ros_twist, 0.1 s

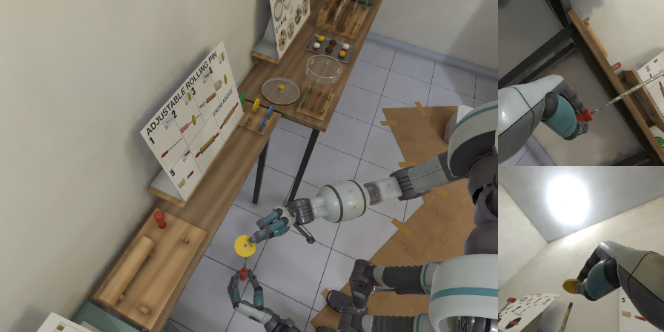R 525 125 939, 51 86 0, 0 0 100, 0, tips 22 49 153, 25 70 155, 9 56 79. L 528 158 647, 57 -82 -1, -82 -57 0, 18, tips 22 -38 153, 29 -74 155, 6 -77 154. Base. Camera 447 449 1804, 19 -52 -83, -91 -42 6

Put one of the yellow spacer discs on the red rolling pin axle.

right_twist: {linear: {x: -0.009, y: -0.011, z: -0.025}, angular: {x: 0.26, y: 0.03, z: 0.00}}
right_gripper: {position: 0.000}
right_thumb: {thumb_x: 0.000, thumb_y: 0.000, thumb_z: 0.000}
right_index: {index_x: 0.000, index_y: 0.000, index_z: 0.000}
right_middle: {middle_x: 0.000, middle_y: 0.000, middle_z: 0.000}
left_twist: {linear: {x: 0.000, y: 0.000, z: 0.000}, angular: {x: 0.00, y: 0.00, z: 0.00}}
left_gripper: {position: 0.003}
left_thumb: {thumb_x: 0.000, thumb_y: 0.000, thumb_z: 0.000}
left_index: {index_x: 0.000, index_y: 0.000, index_z: 0.000}
left_middle: {middle_x: 0.000, middle_y: 0.000, middle_z: 0.000}
cmd_vel: {linear: {x: 0.000, y: 0.000}, angular: {z: 0.00}}
